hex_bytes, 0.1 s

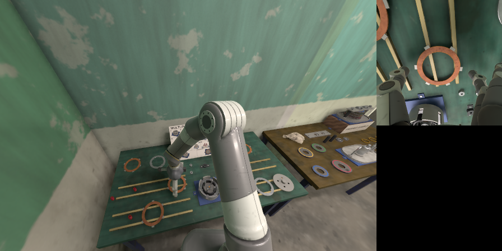R -77 816 436, 0 100 2, 1 -2 100, 147, tips 0 -86 176, 30 125 157, 0 84 178, -30 125 157. Base. Camera 864, 0 63 78, 100 0 0

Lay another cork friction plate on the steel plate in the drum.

8027FB8578008008000A0800800800800800800800800800800800800800800800
